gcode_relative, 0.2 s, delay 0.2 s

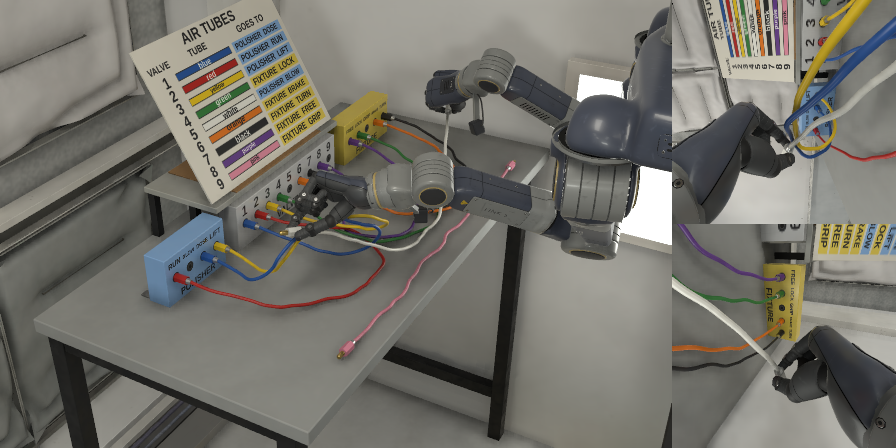R 537 -348 126, 15 -74 -65, 97 25 -6, 1, tips 15 36 124, 16 59 126, 7 45 63, -10 43 56, -22 42 51. L 535 257 151, 46 70 -54, -89 39 -24, 1, tips 13 -35 125, 16 -58 126, 6 -45 62, -10 -43 56, -22 -42 51. Base. Camera -170 1330 933, 44 -74 -52, -87 -50 -1

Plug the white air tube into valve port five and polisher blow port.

T1 G91 G1 X6.2 Y7.9 Z1.4 A0.1 B-0.2 C2.0 S0.0
T2 G91 G1 X0.8 Y-0.7 Z-0.2 A0.0 B0.0 C0.0 S0.0
